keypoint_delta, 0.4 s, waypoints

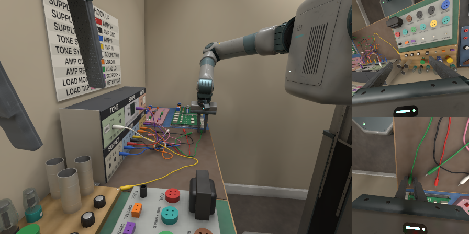R 151 350 967, 4 95 31, -99 0 13, 20. L -135 53 237, 0 94 33, -16 33 -93, 128. Base. Camera 367, 1 28 96, 100 -3 0

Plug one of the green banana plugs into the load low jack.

R500503501501500500501500500 L500500500 B500500500
